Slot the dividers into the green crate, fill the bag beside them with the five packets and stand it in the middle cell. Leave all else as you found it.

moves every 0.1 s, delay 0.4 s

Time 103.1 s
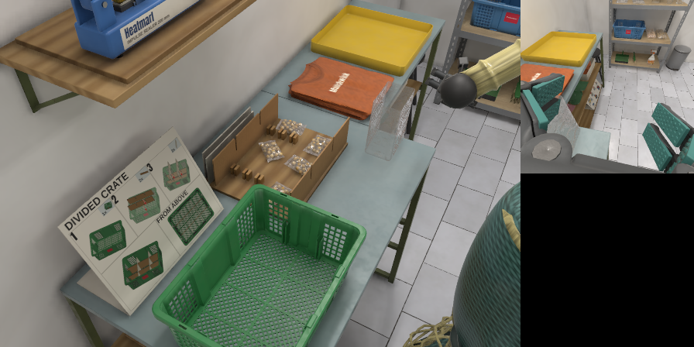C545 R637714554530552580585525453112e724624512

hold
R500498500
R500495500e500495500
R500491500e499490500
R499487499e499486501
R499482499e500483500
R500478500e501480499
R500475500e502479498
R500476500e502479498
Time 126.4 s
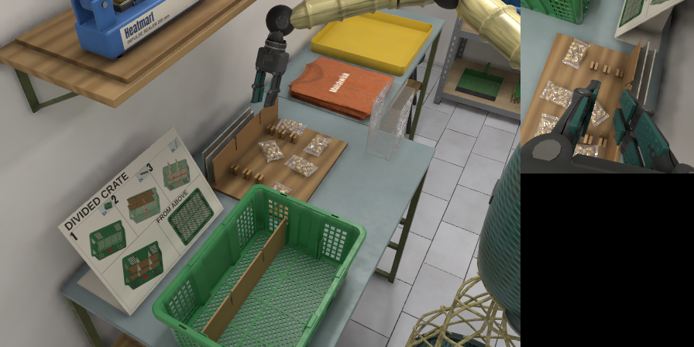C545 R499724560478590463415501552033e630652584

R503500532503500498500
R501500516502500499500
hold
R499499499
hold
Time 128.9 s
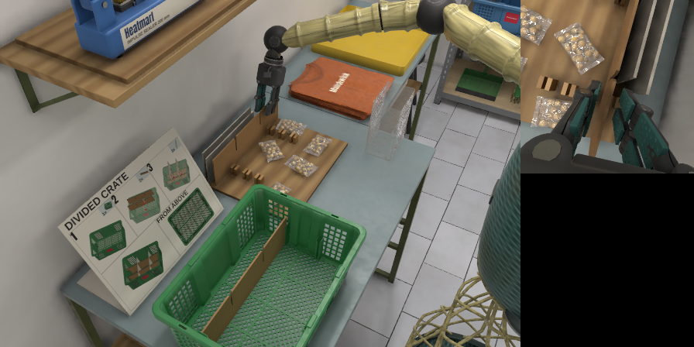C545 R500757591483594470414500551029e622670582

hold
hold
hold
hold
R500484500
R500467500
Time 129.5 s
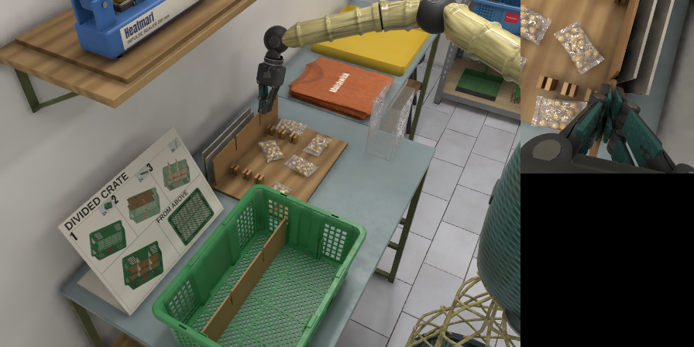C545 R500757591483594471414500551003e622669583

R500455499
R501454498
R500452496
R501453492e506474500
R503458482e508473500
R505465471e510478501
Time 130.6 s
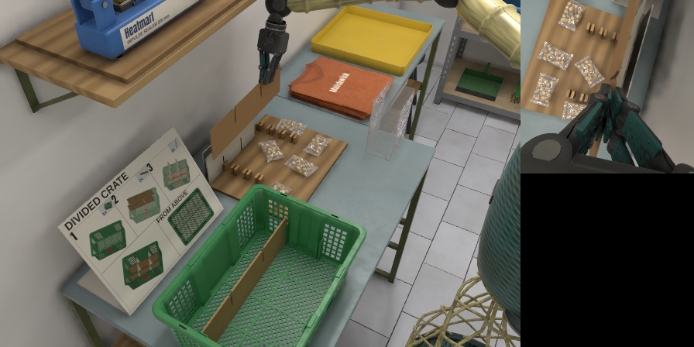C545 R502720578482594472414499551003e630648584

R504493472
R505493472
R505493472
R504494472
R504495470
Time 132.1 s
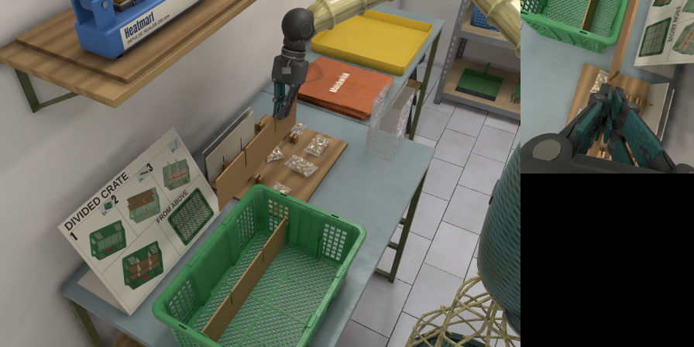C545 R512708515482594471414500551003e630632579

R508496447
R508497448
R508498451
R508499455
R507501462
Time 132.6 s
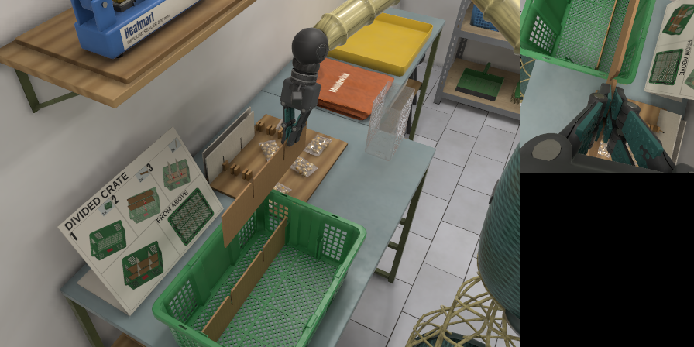C545 R517706486482594471414500551003e621623572

R505503468
R505503470
R505504471
R504506472
R504508472
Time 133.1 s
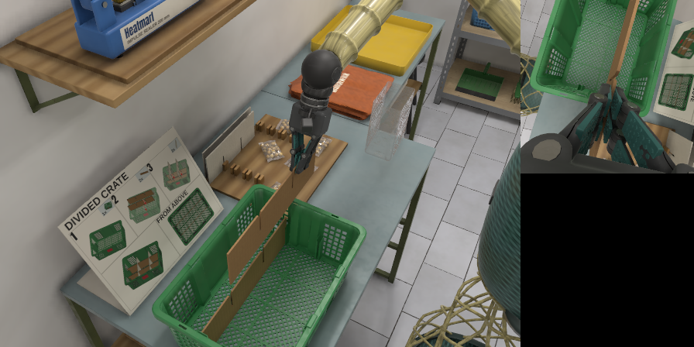C545 R520706465482594471414500551003e612618564

R505509473
R505510473
R504510473
R504510475
R502507484
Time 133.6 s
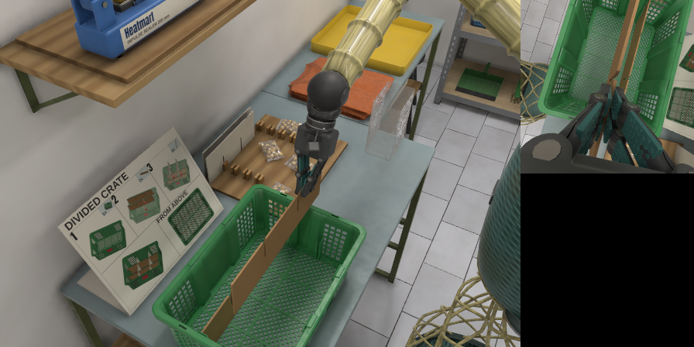C545 R523710448483594471414500551003e602614554

hold
hold
R501499501
hold
hold
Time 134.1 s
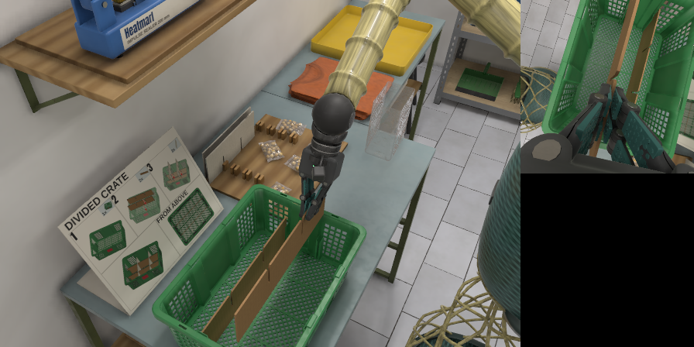C545 R524714438482594471414500551003e596613547

R500511499
R500524500
R500536500
R500542499
R500540499
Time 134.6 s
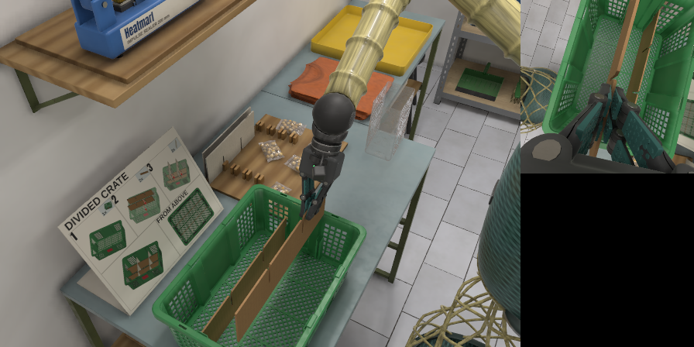C545 R524714438482594471414500551003e596613547

R500535500
R501530500
R501526499
R500526500
R500527500
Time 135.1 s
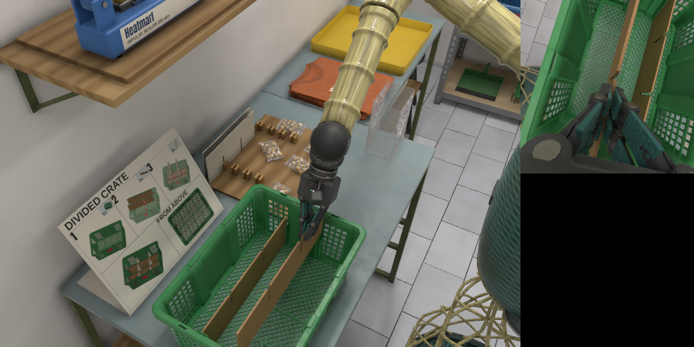C545 R524734438483594471414500551003e589621545

R500528500
R500527500e491512496
R500524500e491511494
R500519500
R500510499
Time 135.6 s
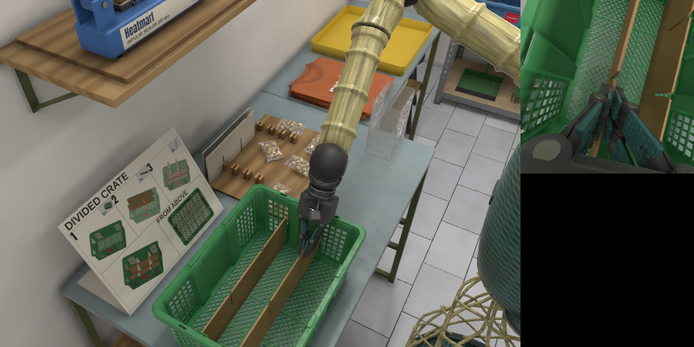C545 R524751438483594471414500551003e582631542

hold
hold
R500503500499500500522
hold
R500502500
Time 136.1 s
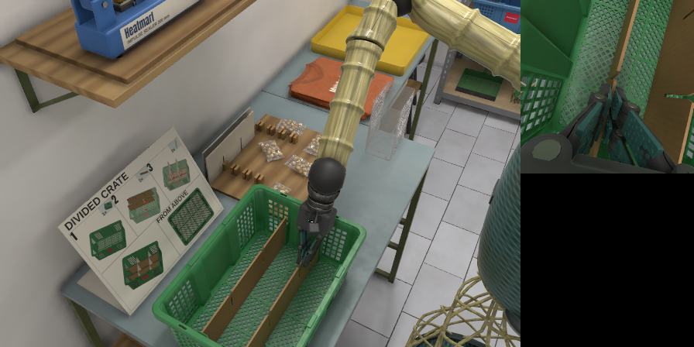C545 R524759438482594471414500551003e580634541

R500499500500500500500
R501492500
R500480500
R500466500
R501453499
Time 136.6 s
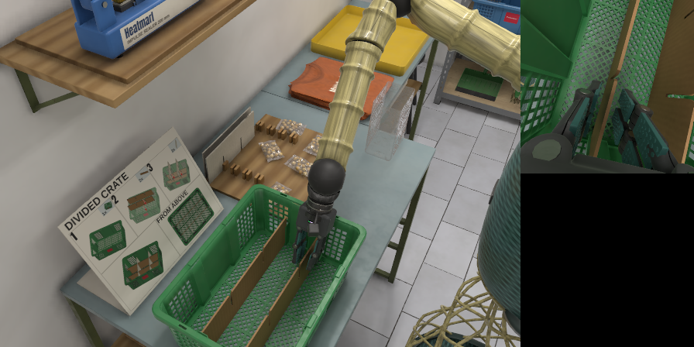C545 R524760438482594470414500551028e580635541

R498451506
R492459517501500499500
R486473530
R481486540502500499500
R478494546502501498500
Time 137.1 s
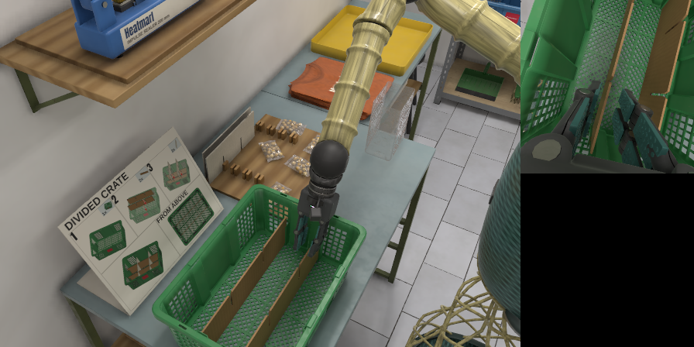C545 R524741439482594471414500551028e587624544

R476496549502501498500
R476496550502500499500
R476496550503500499500
R477496550
R477496550503501499500
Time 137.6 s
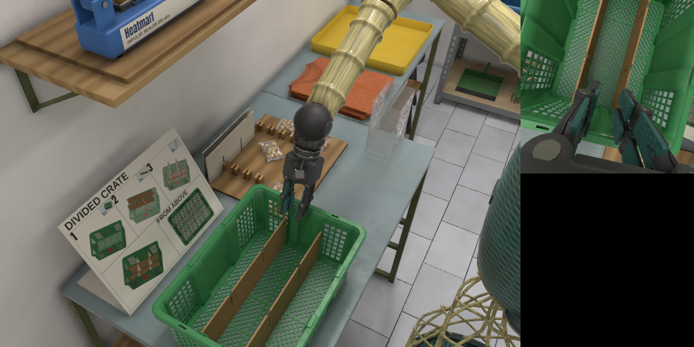C545 R515732457484595473415501552028e595625553

R476496550503501499503
R476496550503500499500
R477496550503500499500
R477496550503501499500
R477496550503501499500
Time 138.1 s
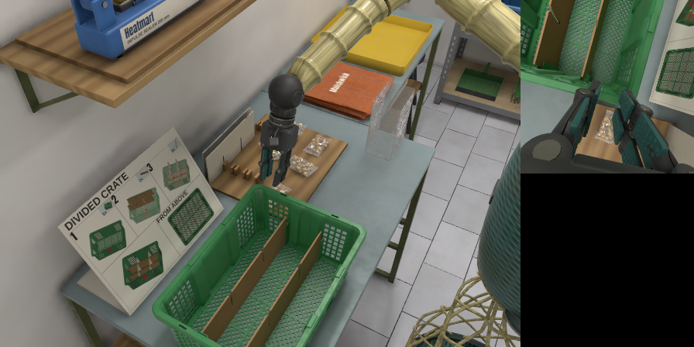C545 R501730488486596477415500552028e603632563

R476496550503500499500
R476496550503500499500
R476496550503501499500
R476495550503501499503
R477495549503500499503
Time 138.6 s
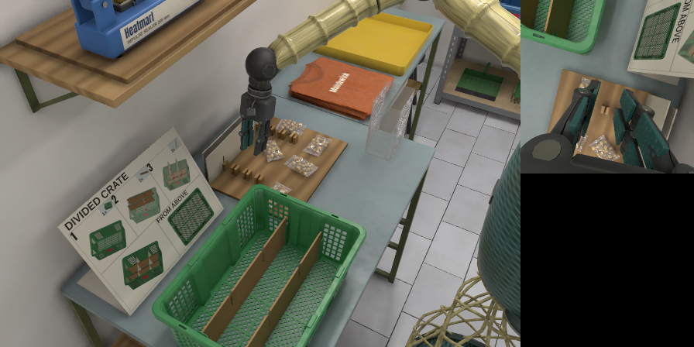C545 R489728516489598481415500552031e603637566

R476496549503500499500
R476496549503501499500
R479497544
R483497535502500500500
R489498522502500500500
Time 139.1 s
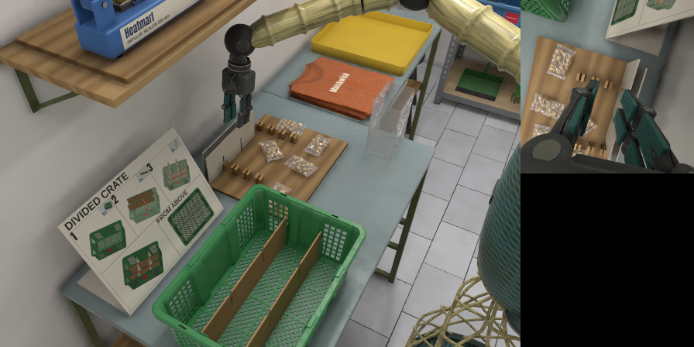C545 R477726541491598485415501553034e599642564

R494499508
R498499501
hold
R500499499501500500500
R500506499501500500493
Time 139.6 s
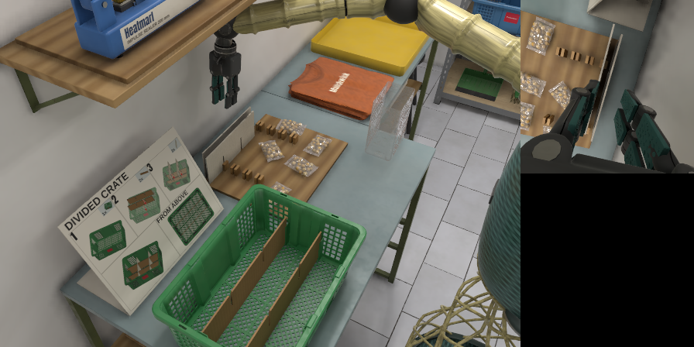C545 R468725560493599487415501553034e591649559

R500517499
R501530500500500500485
R501541501500499500500
R501543502500499500493
R501535501
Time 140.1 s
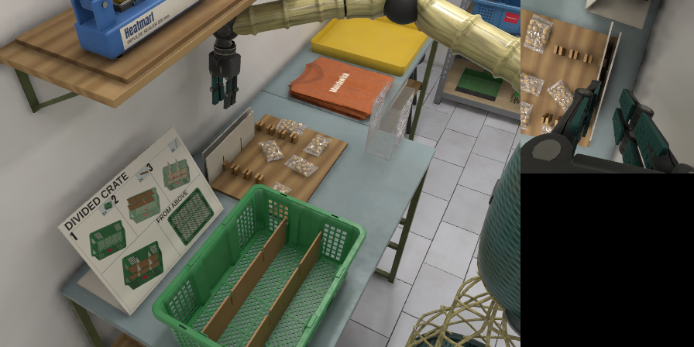C545 R468728560493599488415500553027e591650558

R501521500
R500508499
hold
R500499499
hold
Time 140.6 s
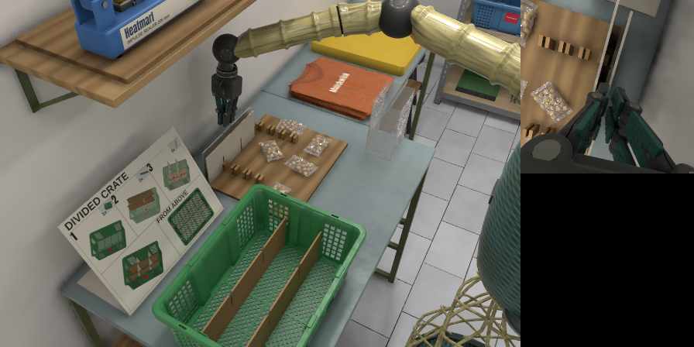C545 R469746561493599488415501552007e589659559

R501503500
R501509499
R501514499e498505499
R500515499e498505498
R500515499
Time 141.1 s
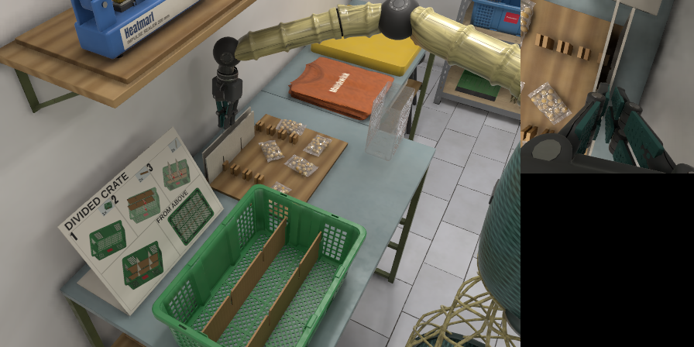C545 R469747560493599488415500553007e589660559

R500516500
R500512501
hold
hold
R501499499501500500493
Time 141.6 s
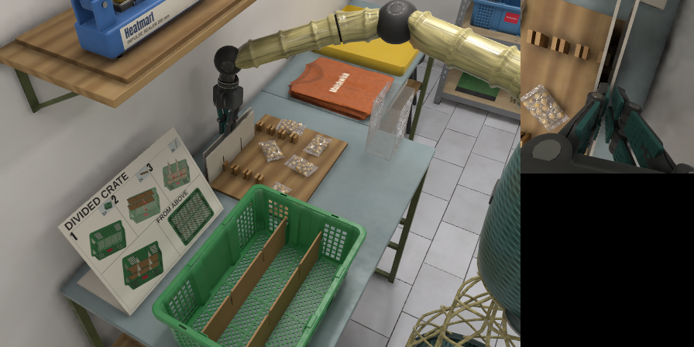C545 R469755560493599488415500553007e588663558

hold
hold
hold
hold
hold
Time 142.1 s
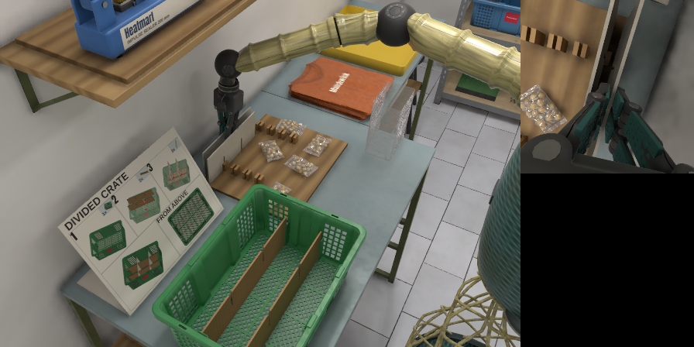C545 R469757560493599489415500552003e588665558

R500484500
R500468500
R500458500
R501457498
R500452499
R501451498
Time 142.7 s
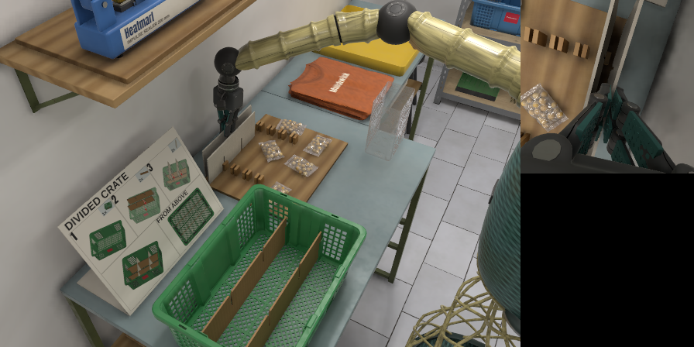C545 R469750561493599489415499553003e589661559

R508458489499504500500
R515469478499508500500
R522480468500512500500e521469510
R527488460500516499500e523469509
R530491456499517499500e522470507
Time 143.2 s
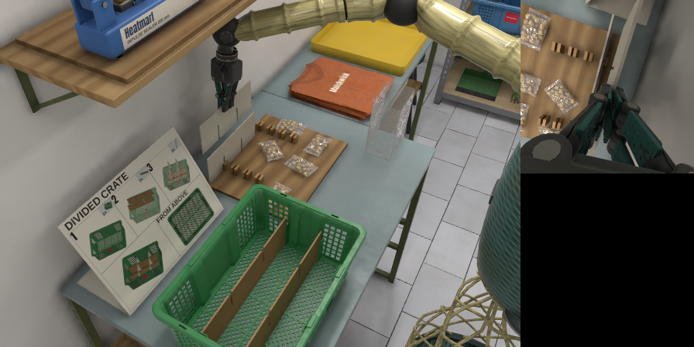C545 R470726558492599489416500555003e593648560

R530492456499517500500
R529491457499517500500
R528491456499517499500
R525492455499517499500
R521492454499516499500
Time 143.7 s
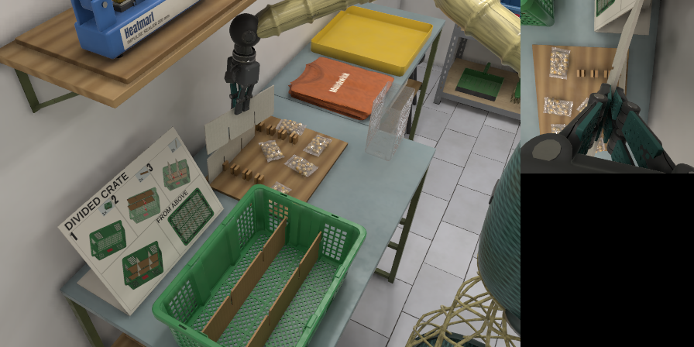C545 R485718538489599492435499576003e605631565

R519492453499516499500
R516491452500517499500
R512491451500517500500
R509491450500517500500
R506492449499517500500
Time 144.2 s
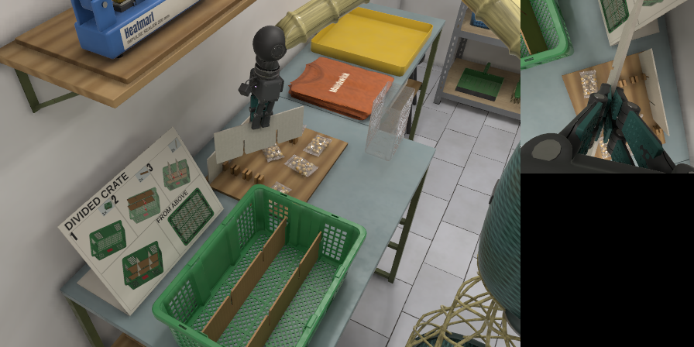C545 R498714514487599495462500592003e609616560

R503492449499516500500
R502492449499516500500
R501492450500517500500
R500493453500517500500e483479459
R501496455500516500500e484481459
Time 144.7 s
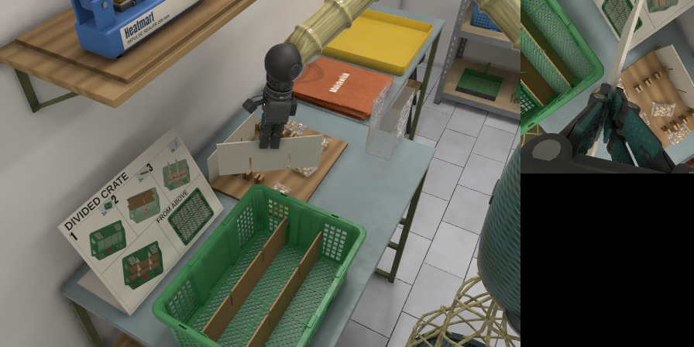C545 R502709486486599499493500600003e603602545

R503498453499516500500e485483458
R505501451499516500500e485486457
R506505459500513500500
R506508468500510500500
R506509474499509500500
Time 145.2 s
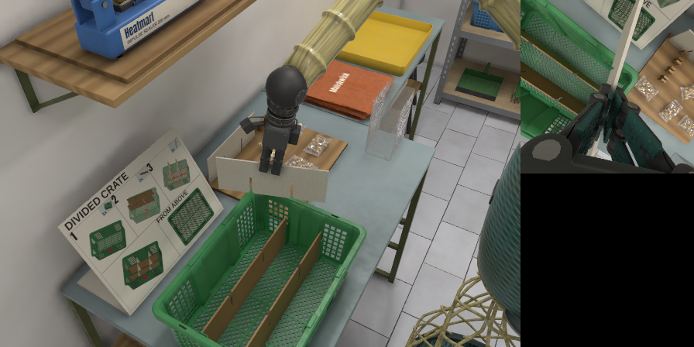C545 R503706460486599504525500597003e594591523

R507510475499508500500
R507511475500508500500
R507511476500508500500
R505507485500505500500
hold
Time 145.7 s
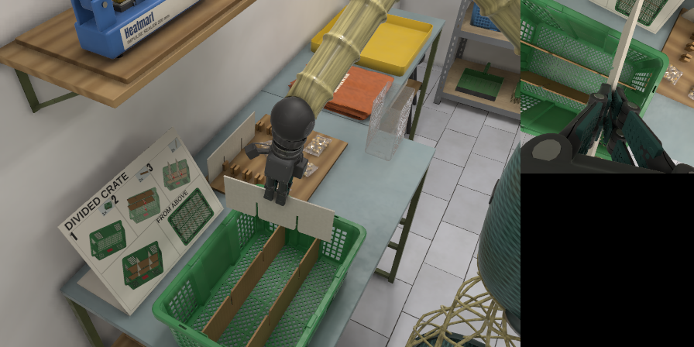C545 R506710444487599506543500590003e589588508

R500500501
hold
R500502500
R500512499
R500524500
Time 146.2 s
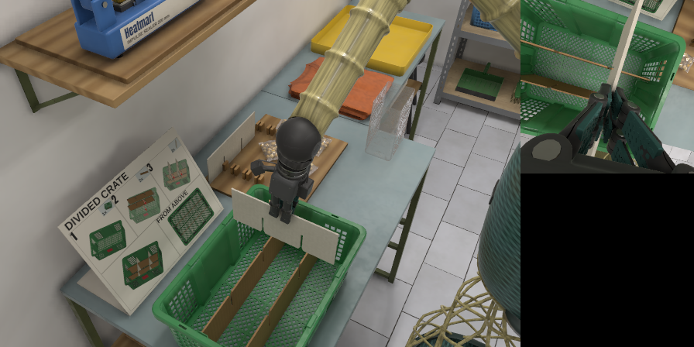C545 R508714436488599507551500586003e586587499

R500535501
R500540501e484515489
R500537500
R500530499
R501529500
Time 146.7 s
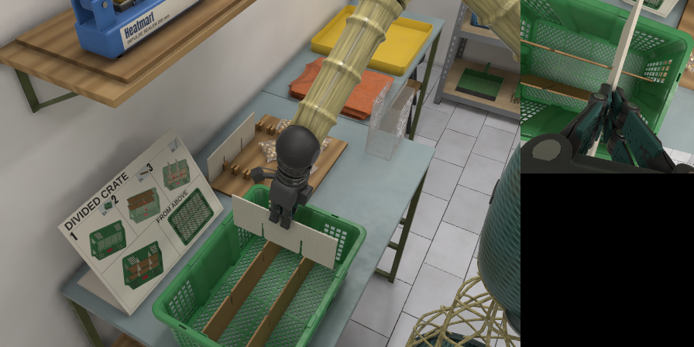C545 R508721436488599507551500586003e583589498

R500530501
R500529500
R500526499
R501527499
R501529500e487525505
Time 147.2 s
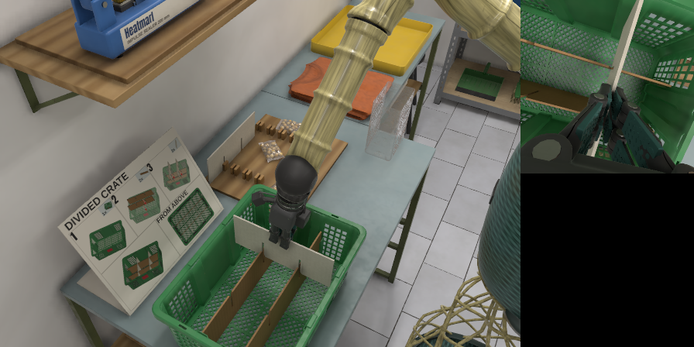C545 R508740436488599507551500586003e575597493

R500526501e489524509
R500519501
R501509499
R501504499
hold
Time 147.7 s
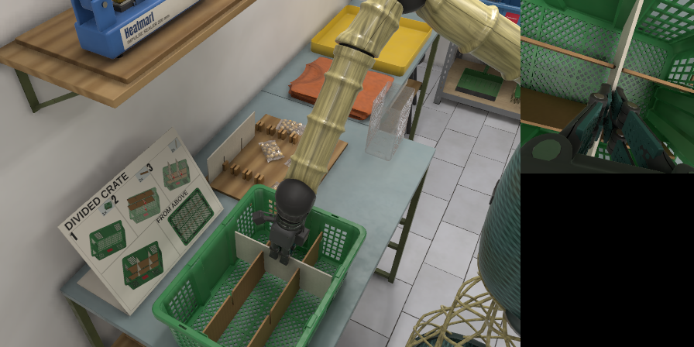C545 R508756436488599508551499586003e569608491

hold
R500504500500501500522
hold
hold
hold
